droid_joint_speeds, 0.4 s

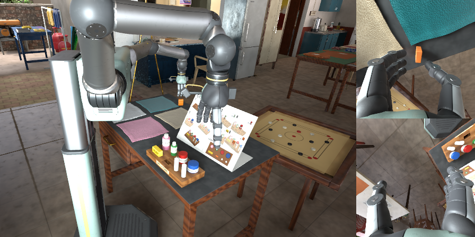R joints -1 138 10 109 -76 47 30, 410 -433 1220, 0 0 -100, 0 100 0, 126, tips 0 -75 145, 23 74 147, 0 74 147, -23 74 147. L joints 103 66 -130 49 -72 23 -13, 466 706 908, 0 0 -100, -6 100 0, 39, tips 0 29 145, 23 -28 147, 0 -28 147, -23 -28 146. Torso joints 751. Base. Camera 230 -1044 1565, 11 89 -45, 99 -11 4

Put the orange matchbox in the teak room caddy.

[0.00, 0.00, 0.00, 0.01, 0.00, 0.00, 0.00, 0.00, 0.000, 0.000, 0.000, 0.000, 0.000, 0.000, 0.000, 0.000, 0.000, 0.000, 0.000, 0.000, -0.18, -0.12, 0.00, -0.28, 0.06, 0.16, -0.12, 0.69, 0.000, 0.000, 0.000, 0.000, 0.000, 0.000, 0.000, 0.000, 0.000, 0.000, 0.000, 0.000, 0.001, 0.000, 0.000, 0.000]
